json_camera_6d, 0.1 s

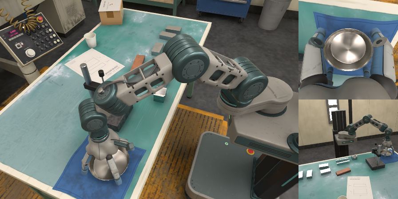R -149 218 764, 2 67 74, -88 37 -31, 160, tips 0 -92 158, 92 0 158, 0 91 159, -92 0 158. Camera 1511, -3 -67 -74
{"arm": {"position": [-0.149, 0.218, 0.764], "rotation": [0.481, 0.641, -0.598, -0.876, 0.370, -0.309], "gripper": 0.160, "thumb": [0.000, -0.092, 0.158], "index": [0.092, 0.000, 0.158], "middle": [0.000, 0.091, 0.159], "ring": [-0.092, 0.000, 0.158]}}

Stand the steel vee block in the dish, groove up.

{"arm": {"position": [-0.149, 0.201, 0.746], "rotation": [0.481, 0.641, -0.598, -0.877, 0.370, -0.308], "gripper": 0.160, "thumb": [0.000, -0.094, 0.158], "index": [0.093, 0.000, 0.157], "middle": [0.000, 0.093, 0.158], "ring": [-0.093, 0.000, 0.157]}}
